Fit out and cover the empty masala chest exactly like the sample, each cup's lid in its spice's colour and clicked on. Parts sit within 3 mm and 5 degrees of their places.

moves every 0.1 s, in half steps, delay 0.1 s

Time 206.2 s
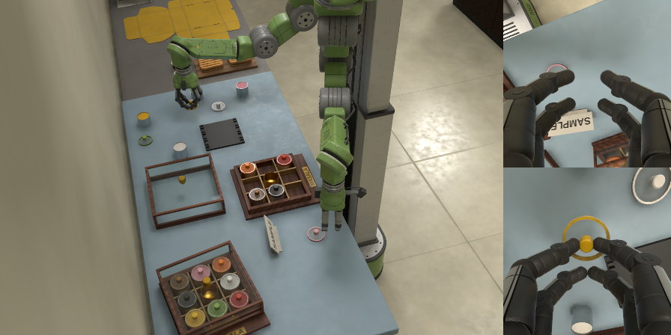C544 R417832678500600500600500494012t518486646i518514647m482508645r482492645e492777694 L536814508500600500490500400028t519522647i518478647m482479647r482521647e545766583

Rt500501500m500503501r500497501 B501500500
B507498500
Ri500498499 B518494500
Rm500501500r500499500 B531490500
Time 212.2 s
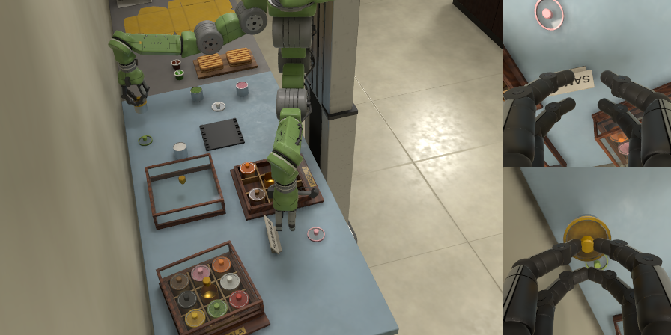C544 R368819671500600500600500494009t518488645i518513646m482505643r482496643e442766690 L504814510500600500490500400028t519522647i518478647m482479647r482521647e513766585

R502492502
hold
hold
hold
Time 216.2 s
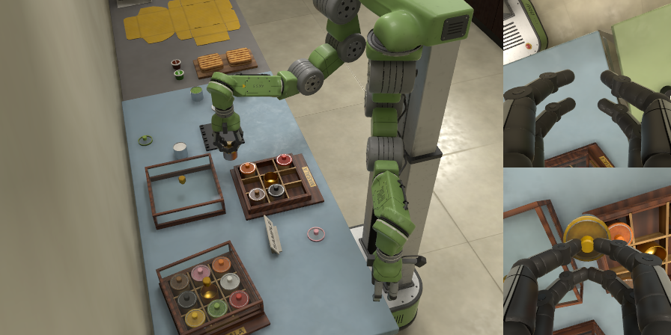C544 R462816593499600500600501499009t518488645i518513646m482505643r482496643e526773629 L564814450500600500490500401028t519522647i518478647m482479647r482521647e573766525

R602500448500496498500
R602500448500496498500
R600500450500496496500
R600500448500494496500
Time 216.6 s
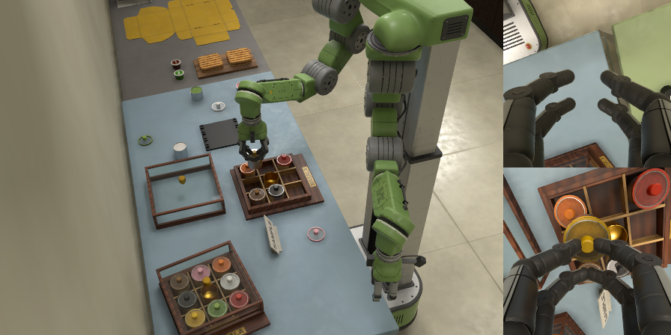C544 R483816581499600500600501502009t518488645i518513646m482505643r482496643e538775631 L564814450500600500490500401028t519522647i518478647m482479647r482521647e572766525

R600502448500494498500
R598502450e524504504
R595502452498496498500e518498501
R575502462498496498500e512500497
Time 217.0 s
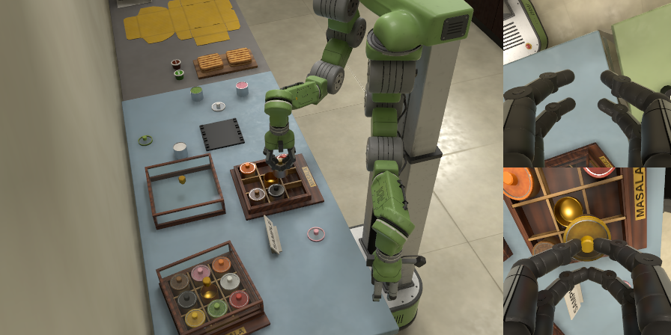C544 R504816570499600501600501505009t518488645i518513646m482505643r482496643e544776632 L563814450500600500490500401028t519522647i518478647m482479647r482521647e572766525

R554504476e508502495
R529502488e504502496
Re500500498
hold
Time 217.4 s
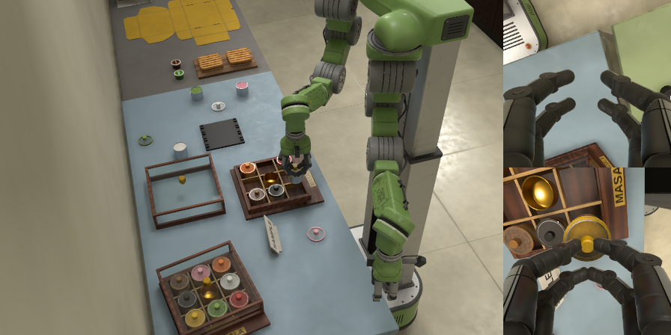C544 R514817564500600500600500507009t518488645i518513646m482505643r482496643e546776631 L564814450499600500490500401028t519522647i518478647m482479647r482521647e572766525

hold
hold
R502518502500498498500
R500538500
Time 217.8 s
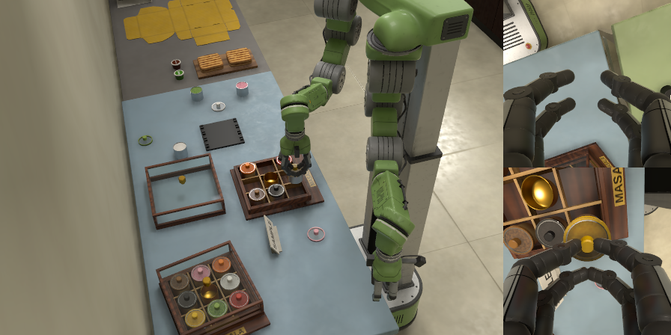C544 R514818565501600500600499507009t518488645i518513646m482505643r482496643e546777631 L563814450500600500490500401028t519522647i518478647m482479647r482521647e572766525

R500550500500500498500
R500554502
R500548502
R500538502
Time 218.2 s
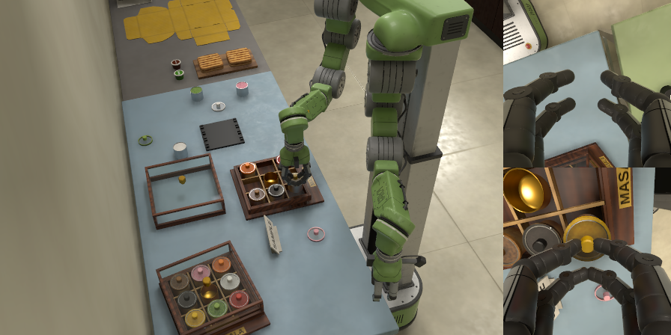C544 R514829564502600500600498507009t518488645i518513646m482505643r482496643e546781632 L563814450500600500490500401028t519522647i518478647m482479647r482521647e572766525

R502528504
R502520504t500522489i500466480m500474484r500526484
R502512502t500508497i500487495m500490496r500510496
Rt500499500i500500501m500500501r500499500
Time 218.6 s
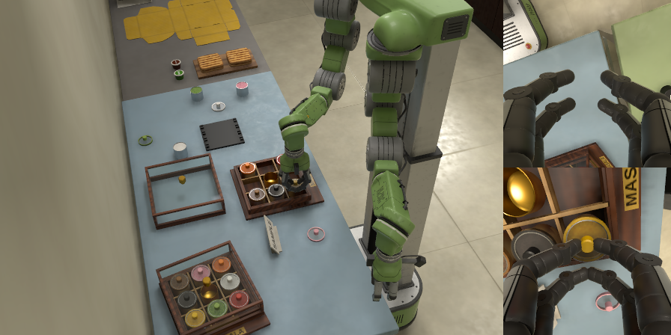C544 R514835564502600500600498507009t518488645i518513646m482505643r482496643e546784633 L563814450500600500490500401028t519522647i518478647m482479647r482521647e572766525

R502500502i500501500m500501500
Rt500499499i500501499m500501499r500499499
R500500504t500499499i500502499m500502499r500499499
Rt500495500i500505500m500507500r500493501
R500496502t500492501i500507500m500510502r500489502
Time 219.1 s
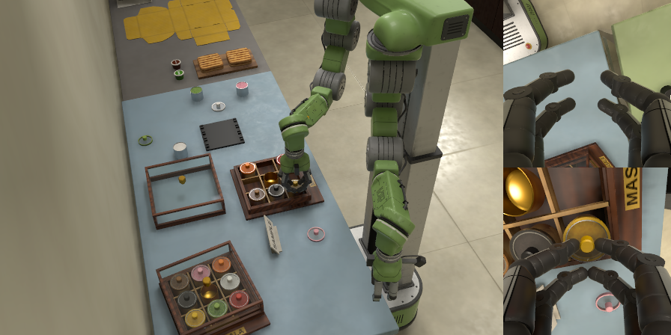C544 R514835564502600500600498507015t518485645i518516646m482508644r482493643e546784633 L563814450500600500490500401028t519522647i518478647m482479647r482521647e572766525

R502494502t500494501i500505501m500510503r500489503
Rm500508502r500491502
hold
Rr500497501
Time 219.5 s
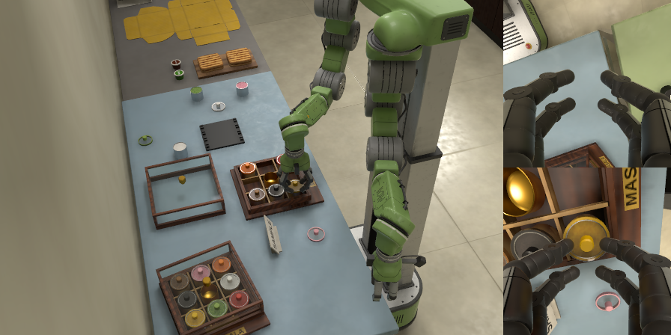C544 R514834564502600500600498507027t518478646i518522647m482518646r482482646e546784633 L563814450500600500490500401028t519522647i518478647m482479647r482521647e572766525

hold
R500496502m500501501
R500484502
R502472500m500501500
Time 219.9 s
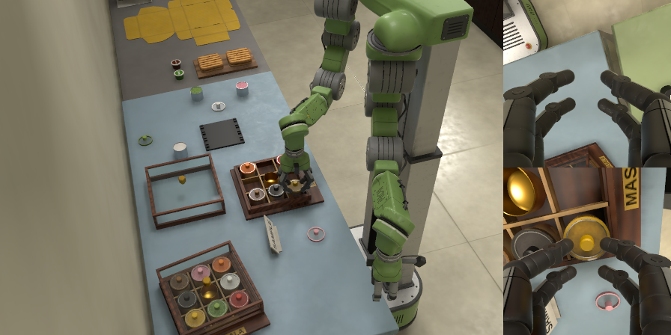C544 R514834564502600500600498507028t518478646i518522647m482521647r482479647e546784633 L563814450500600500490500401028t519522647i518478647m482479647r482521647e572766525

R505470490
R510476475
R520484450
R526490428500500502500
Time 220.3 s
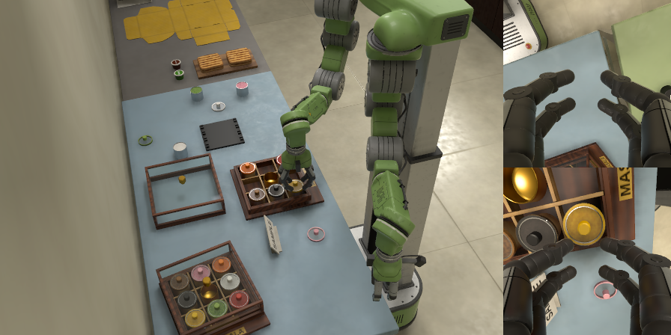C544 R516828558501600500600499507028t518478646i518522647m482522646r482479647e544782627 L564814450500600500490500401028t519522647i518478647m482479647r482521647e572766525

R531496413
R533498407
R535502407
R533510411
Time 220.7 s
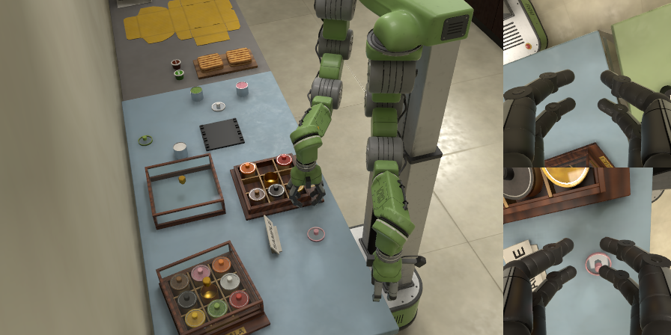C544 R522828540500600501600499507028t518478646i518522647m482522646r482479647e542780615 L563814450500600500490500401028t519522647i518478647m482479647r482521647e572766525

R530526419
R525540432496500502500
R517544459
R509538483
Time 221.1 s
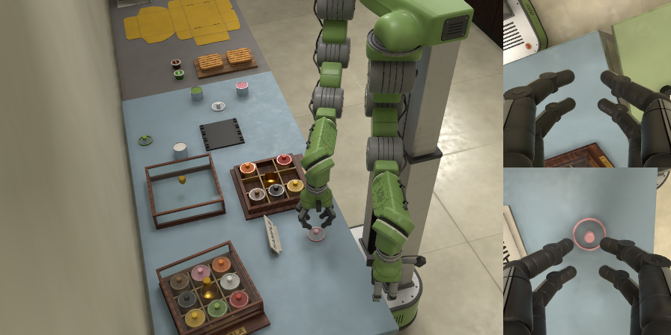C544 R527834523500600501600500507028t518478646i518522647m482522646r482479647e542777600 L563814450500600500490500401028t519522647i518478647m482479647r482521647e572766525

R504522498
R502508504
hold
hold
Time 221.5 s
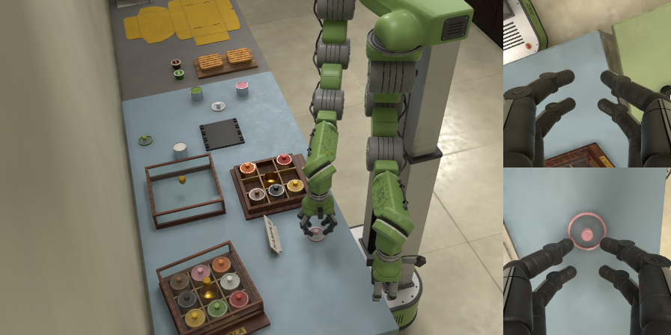C544 R528839522500600500600500507028t518478646i518522647m482522646r482479647e542778598 L563814450500600500490500401028t519522647i518478647m482479647r482521647e572766525

R500516500
R500534500500502498500
R502538502
R502530502t500502500i500497500m500498500r500503500
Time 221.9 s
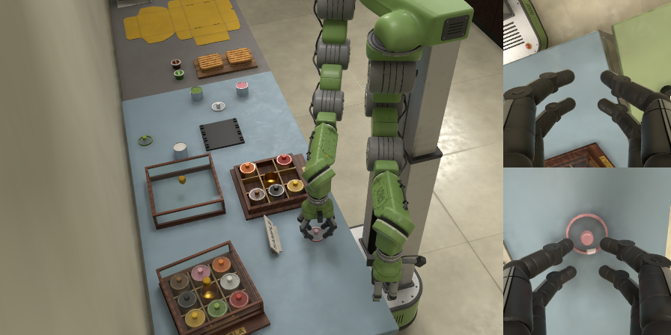C544 R528844522500600500600500507028t518478646i518522647m482522646r482479647e542779598 L564814450500600500490500401028t519522647i518478647m482479647r482521647e573766525

R502518504t500504500i500495500m500496500r500505500
R502508504i500495500m500496500r500505500
Rt500504500i500495500m500496500r500505500
Rt500504500i500496500m500496500
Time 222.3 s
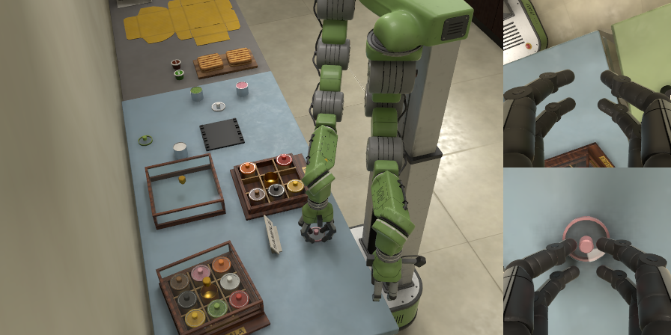C544 R528847522501600500600499506019t518482646i518517647m482518646r482484647e542780598 L563814450500600500490500401028t519522647i518478647m482479647r482521647e572766525

Rt500503499i500494498m500495498r500506498
Rt500511495i500482492m500483493r500518492
Rt500520491i500471485m500472486r500529485
R500498502t500520491i500472485m500475487r500525486
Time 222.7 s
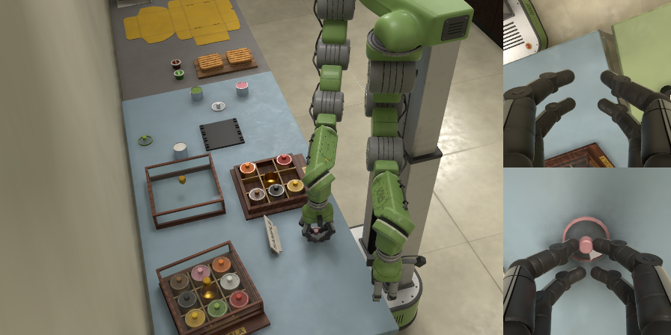C544 R528847522501600500600499506011t518486645i518513645m482508643r482495643e542780598 L563814450500600500490500401028t519522647i518478647m482479647r482521647e573766525

Rt500518492i500475487m500482491r500518490
Rt500516493i500477489m500485493r500515492
Rt500514494i500480491m500487494r500513494
Rt500512495i500481492m500489495r500511495
R500486504t500511496i500484493m500491496r500509496
R497462510t500510496i500485494m500492497r500508497
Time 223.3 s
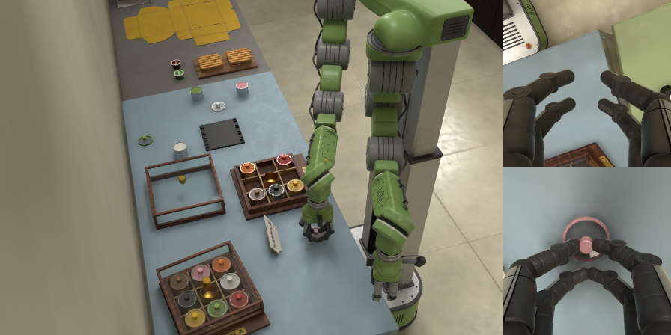C544 R528847522500600500600500507010t518486646i518512645m482507643r482496643e542780598 L563814450500600500490500401028t519522647i518478647m482479647r482521647e572766525

R490442531t500509496i500487494m500494497r500506497
R480434556t500508497i500488496m500495498r500505498
R472438576t500507497i500490496m500496498r500504498
R465450591m500497499r500503499
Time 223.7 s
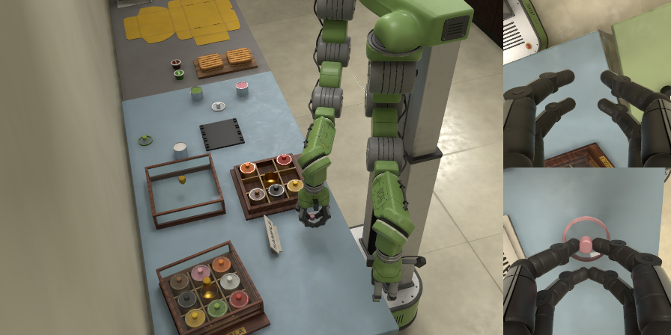C544 R524835530500600499600500507011t518486646i518513646m482507643r482495643e542780604 L563814450499600500490500401028t519522647i518478647m482479647r482521647e573766525

R459464597t500506498i500491497r500502499
R457474598m500498499
R455480598i500492497r500502499
R451484598t500505498m500498499r500502499
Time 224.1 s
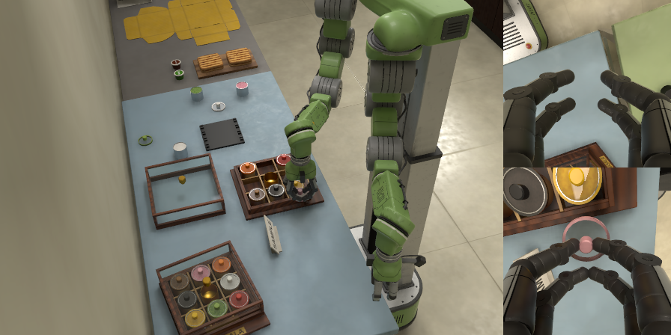C544 R516827550500600498600500507011t518486646i518513646m482508644r482495644e542782620 L563814450499600500490500401028t519522647i518478647m482479647r482521647e572766525

R448488598i500493497m500499500r500501500
R445492597
R441494595i500493498
R439496593m500499500
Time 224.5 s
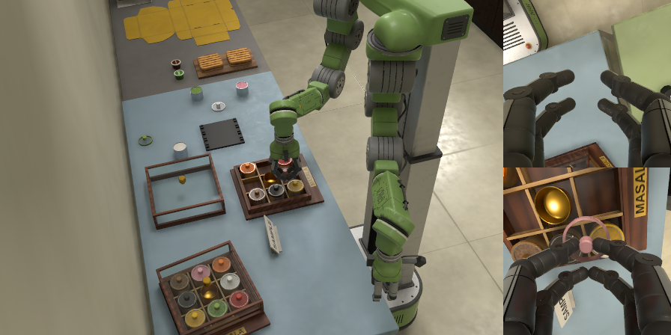C544 R504824571501600499600499507011t518486646i518513646m482508644r482494644e545781633 L563814450499600500490500401028t519522647i518478647m482479647r482521647e573766525

R435498589i500494498r500501500
R433500588
R431500588t500504499m500500499r500499500
R428502586t500503499i500495498m500501500
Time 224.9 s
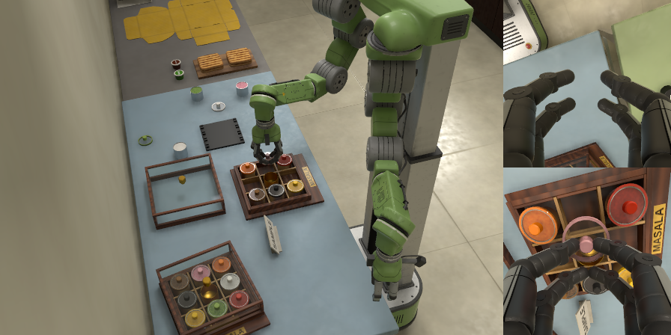C544 R490824590501600499600499507012t518486646i518513646m482508644r482494644e547780638 L564814450499600500490500401028t519522647i518478647m482479647r482521647e573766525

R426500584r500499500
R424500582m500501501
R424500582t500504498
R426500584i500494498m500499500r500501500
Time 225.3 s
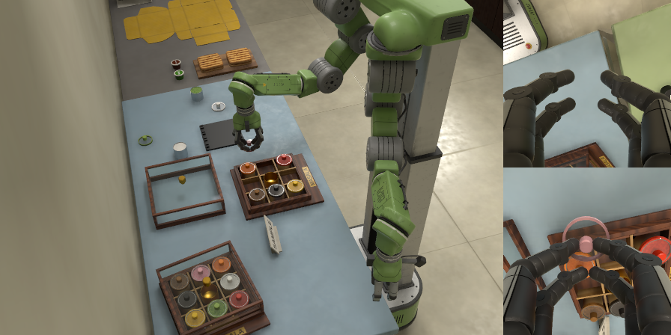C544 R472824609501600499600499507012t518485646i518513646m482510645r482493644e541778638 L563814450499600500490500401028t519522647i518478647m482479647r482521647e573766525

R437500589t500505498i500493497m500498499r500502499
R455500596t500506498i500491497m500496499r500503499
R472500604t500507498i500490497m500496499r500504499
R484498610m500496499r500504499
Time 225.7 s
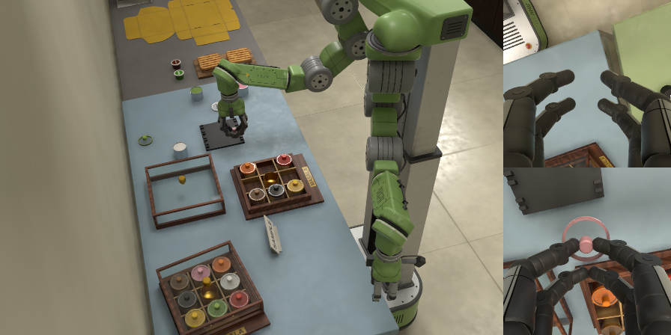C544 R461824630501600499600499507011t518486646i518513646m482508644r482494644e536777640 L563814450500600500490500401028t519522647i518478647m482479647r482521647e573766525

R495500611i500491497m500497499r500503499
R501500612t500505499i500493498m500500499r500500499
R507500612t500503499i500495498m500501500r500498500
R511502610i500496499m500503501r500497501
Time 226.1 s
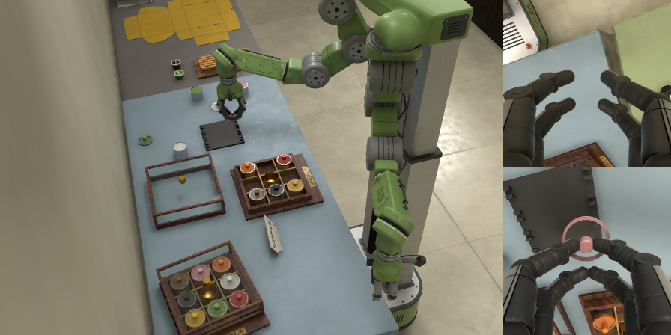C544 R460824651500600499600500507012t518486646i518513647m482508644r482494644e535776643 L563814450499600500490500401028t519522647i518478647m482479647r482521647e573766525

R513502609t500502499i500497499m500503501r500497501
R513502611t500502499i500498499m500503501r500497501
R513502611m500503501
R513504611t500501499i500498499r500498501
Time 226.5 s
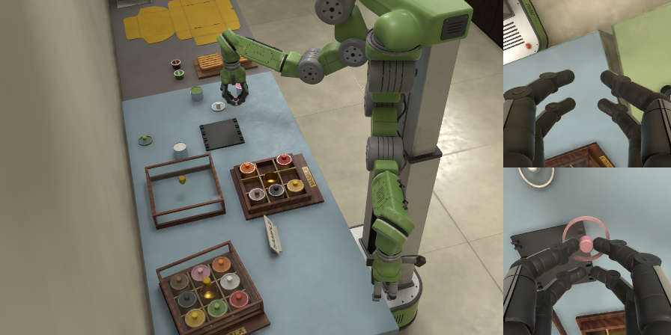C544 R463824674500600499600500507013t518485646i518514647m482511645r482491645e534775647 L563814450499600500490500401028t519522647i518478647m482479647r482521647e572766525

R511506612t500503499i500496498m500499500r500501500
R509508612502500502500t500504499i500494498m500497499r500503499
R508510608t500506498i500491497m500494498r500506498
R506512604t500506498
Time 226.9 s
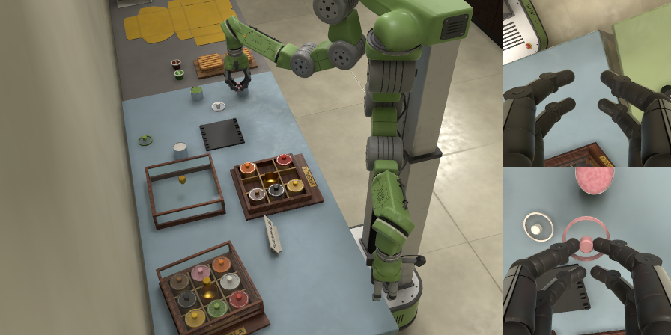C544 R465826698500600499600500507012t518485646i518514646m482511645r482492645e529774655 L563814450499600500490500401028t519522647i518478647m482479647r482521647e573766525

R505516590t500505498i500492497m500497499r500502499e475480544 Le500502500
R505520566t500504498i500495498m500501500r500499500
R505516536t500503499i500496499m500502501r500498501
R503508514t500502499i500497499m500503501r500497501
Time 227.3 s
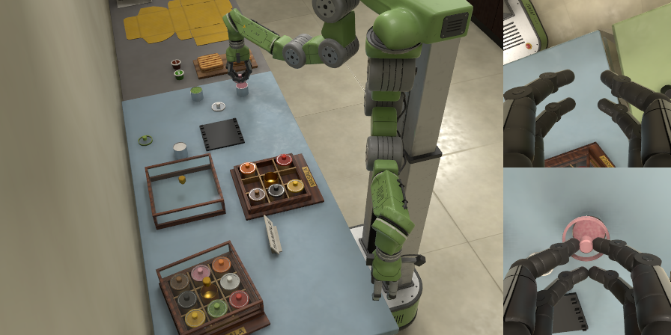C544 R466830715500600499600500507012t518486646i518513646m482509644r482493644e524770664 L563814450500600500490500401028t519522647i518478647m482479647r482521647e572766525

Rm500502501r500498501
hold
Rt500503499i500496499
Rt500504499i500495498m500499499r500501500
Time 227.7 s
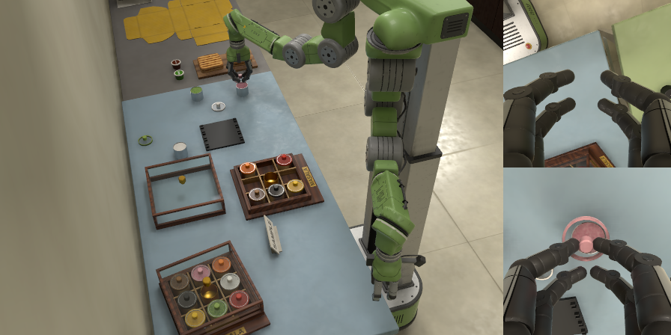C544 R466830716500600500600500507013t518485646i518514647m482511645r482491645e524771665 L563814450500600500490500401028t519522647i518478647m482479647r482521647e572766525

R502500500m500498499
R502500498
Rm500500501
Rt500503499i500496499m500501501r500499500
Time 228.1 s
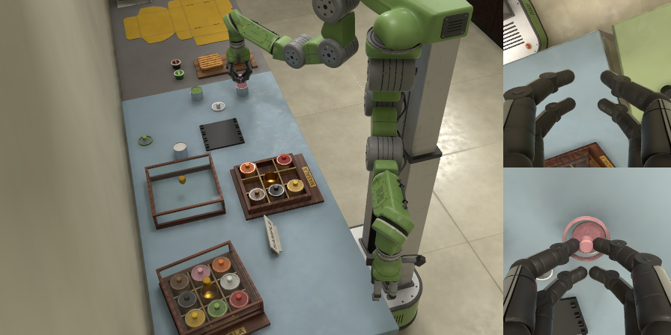C544 R465831716500600500600500507012t518485646i518514647m482509645r482492645e524771665 L563814450500600500490500401028t519522647i518478647m482479647r482521647e572766525

R504498500t500502500i500497500m500502501r500498501
hold
R502500500i500498499m500503500
R506510494500500498500t500501499r500498500
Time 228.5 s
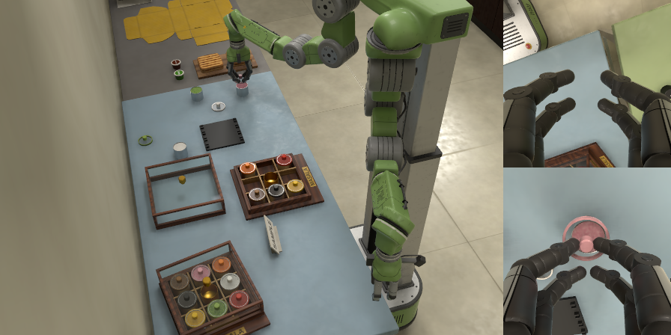C544 R466831715499600500600501507013t518485647i518514647m482511646r482491646e524771665 L563814450500600500490500401028t519522647i518478647m482479647r482521647e572766525

R507520489500500496500
R505524492
R504522496t500504498i500494498m500496499r500503499
R504522498t500515494i500480491m500482492r500518492
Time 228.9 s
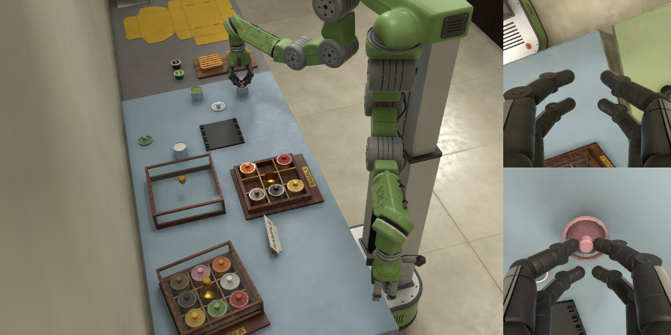C544 R466835714501600500600499507013t518485646i518514647m482513646r482489646e524772664 L563814450500600500490500401028t519522647i518478647m482479647r482521647e572766525

R502524500t500525487i500465479m500467481r500532480
R502526500t500532480i500456468m500463472r500537471
R504528500t500531481i500457469m500465474r500535473
R504528498i500457470
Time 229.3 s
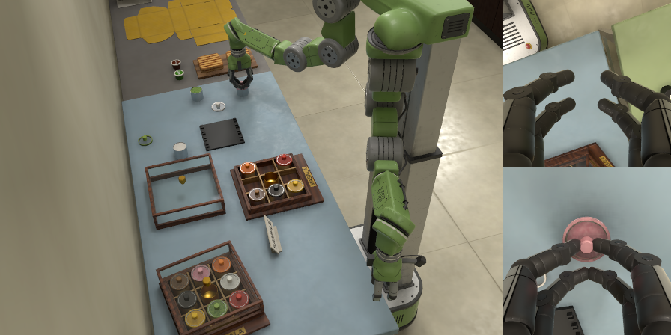C544 R466838714501600501600499506009t518488645i518512645m482505643r482496643e524774664 L564814450499600500490500401028t519522647i518478647m482479647r482521647e572766525

R504524500i500457470
R504510500
R504496500
R502482500
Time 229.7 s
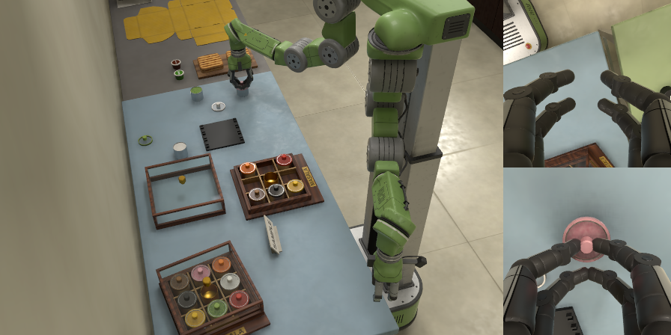C544 R466838714501600501600499507008t518488645i518512645m482505643r482496643e524774664 L564814450499600500490500401028t519522647i518478647m482479647r482521647e573766525

R502472500
R504476498
hold
hold
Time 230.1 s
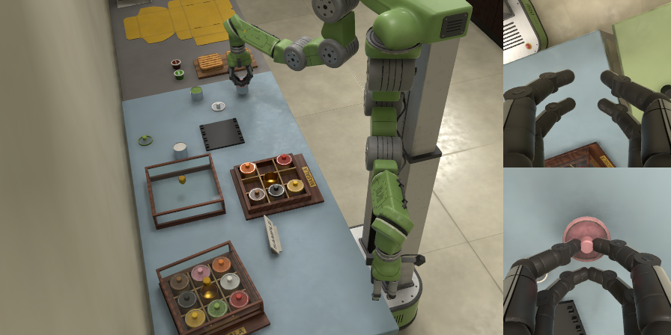C544 R467834713501600500600499506008t518488645i518512645m482505643r482496643e525773664 L563814450500600500490500401028t519522647i518478647m482479647r482521647e572766525

hold
hold
R500476494
R501452482500504500500
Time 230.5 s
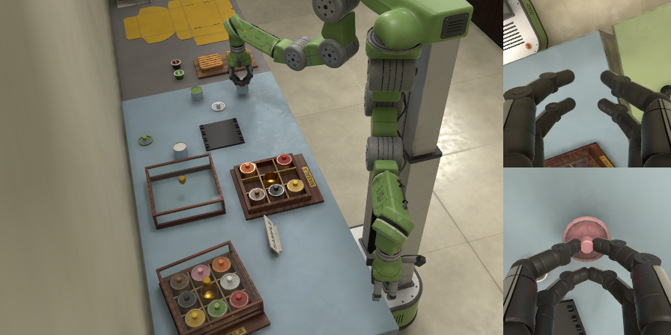C544 R467834713501600500600499507008t518488645i518512645m482506643r482496643e525773664 L563814450500600500490500401028t519522647i518478647m482479647r482521647e573766525

R499438456500512500500
R496440428500518500500
R493450410500520500500
R492462400500522500500i500456469
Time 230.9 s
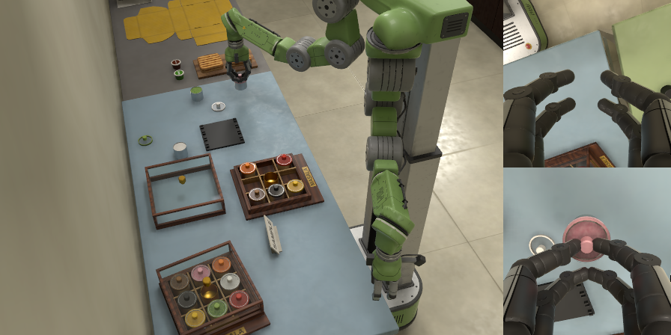C544 R465822702501600500600499497008t518488645i518512645m482506643r482496643e527770659 L563814450500600500490500401028t519522647i518478647m482479647r482521647e572766525

R490472396498524498500
R488480397498526498500
R486484397498526500500
R484488397498526500500
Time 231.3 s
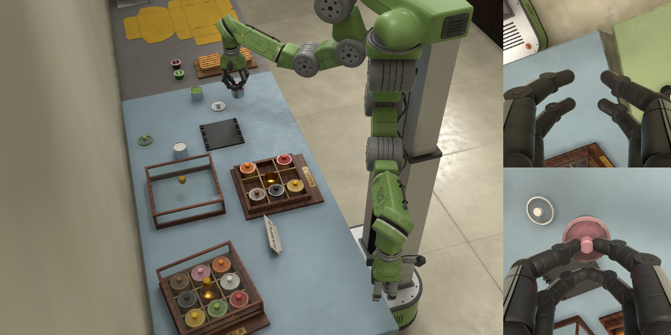C544 R463816680501600501598499479008t518488645i518512646m482506643r482496643e531770651 L563814450500600500490500401028t519522647i518478647m482479647r482521647e572766525

R484492395498526500500
R486492395498526500500
R488494395498526500500
R492498394498526500500
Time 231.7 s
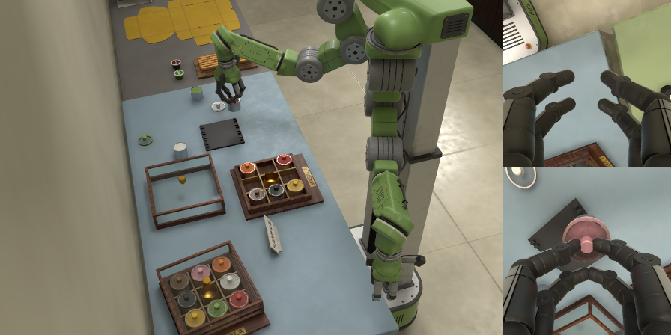C544 R459814657501600501592499460008t518488645i518512646m482505643r482496643e532772645 L563814450500600500490500401028t519522647i518478647m482479647r482521647e572766525

R498498394498526500500
R504498395498526500500
R510498395498524500500
R516500396498524500500
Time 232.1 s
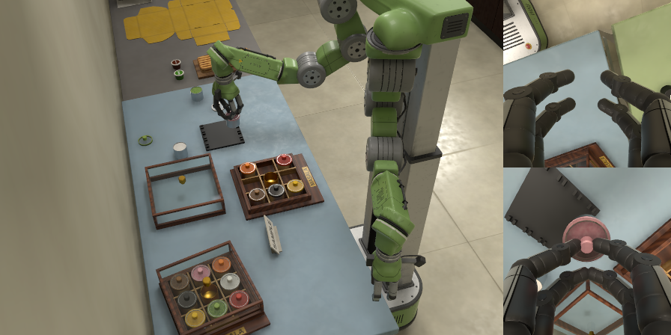C544 R458814634501600501582500443008t518488645i518512646m482505643r482496643e531774641 L563814450500600500490500401028t519522647i518478647m482479647r482521647e572766525

R524500398498526500500
R530500399498526500500
R534500399498526502500
R536500401498526500500
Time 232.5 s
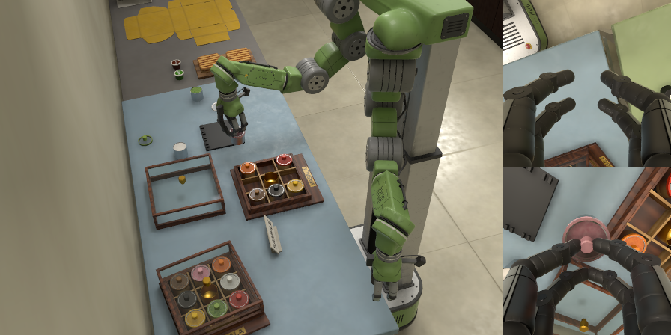C544 R463814611500600501570500429008t518488645i518512646m482506643r482496643e531776636 L563814450500600500490500401028t519522647i518478647m482479647r482521647e573766525

R534502401498526500500
R532502401498524500500
R531504403498524500500
R527506410498524500500
